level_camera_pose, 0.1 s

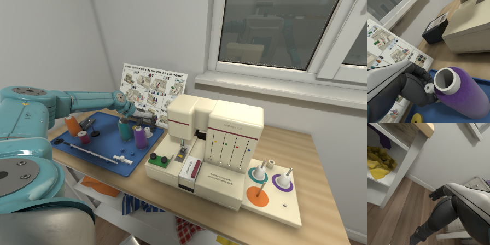R 441 663 -141, 0 100 0, 68 0 74, 96, tips 15 -12 123, 21 106 124, 4 106 125. L -183 500 604, 0 100 0, -82 0 -58, 22, tips 15 -27 124, 24 -63 126, 7 -65 125. Base. Head 43 37. Camera 1341, 0 60 80, 100 0 0
R610666215500600500568500574096t500500500i500500500m500500500 L454625401500600500418500442022t500500500i500500500m500500500 B500500500 E500500

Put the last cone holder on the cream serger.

L454622401500600500418500442008t502485496i498509497m500508497
